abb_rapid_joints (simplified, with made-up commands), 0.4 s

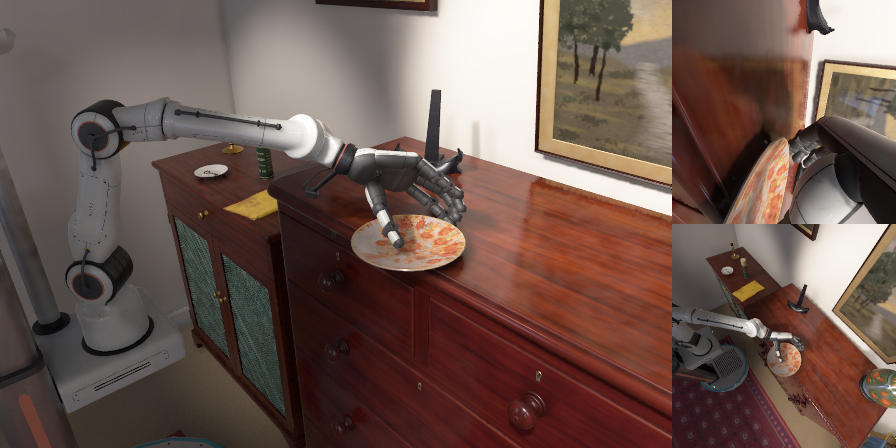R joints 43 10 90 -28 22 -50, 557 -554 1247, -5 -83 -56, 100 -4 -3, 124, tips 21 -7 177, 30 138 179, 5 139 178, -18 140 172, -39 137 151. Torso joints 516. Camera -141 -1214 1753, 53 72 -46, 79 -61 -6
MoveAbsJ [42.7,10.2,90.1,-27.6,21.9,-50.5], v10, fine, tool0;
g_MoveTo 124.2;
Set_thumb [20.8,-7.0,176.8];
Set_index [29.7,137.8,179.0];
Set_middle [5.2,139.3,177.6];
Set_ring [-17.9,140.2,172.3];
Set_little [-38.8,137.0,150.9];
Set_torso [515.8];

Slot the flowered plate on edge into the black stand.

MoveAbsJ [42.2,8.3,91.2,-32.2,18.8,-47.0], v80, fine, tool0;
g_MoveTo 121.4;
Set_thumb [21.8,-5.0,176.8];
Set_index [29.7,136.5,178.7];
Set_middle [5.2,135.3,178.6];
Set_ring [-17.9,136.2,172.3];
Set_little [-38.8,133.0,152.9];
